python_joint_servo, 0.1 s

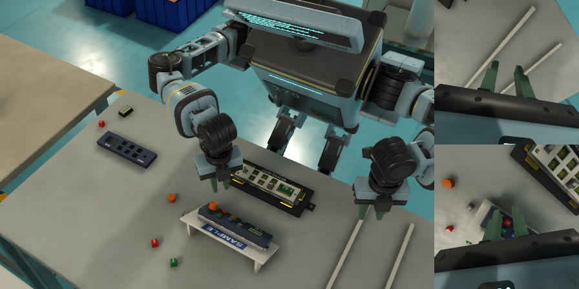R joints 134 12 -87 77 100 -98 16, 552 -26 100, -1 0 -100, -76 65 1, 20. L joints 148 65 -96 112 -74 102 -103, 453 339 128, -1 0 -100, -49 87 1, 30. Torso joints 317. Base. Camera 1125 365 1042, -55 -38 -75, -54 84 -3
right.servo_j([2.331, 0.211, -1.512, 1.349, 1.740, -1.705, 0.287])
right.gripper.move(0.020)
left.servo_j([2.575, 1.136, -1.669, 1.953, -1.288, 1.779, -1.791])
left.gripper.move(0.030)
torso.move(0.317)
base.move(0.000, 0.000, 0.000)

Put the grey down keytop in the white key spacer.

right.servo_j([2.315, 0.223, -1.497, 1.194, 1.691, -1.735, -0.197])
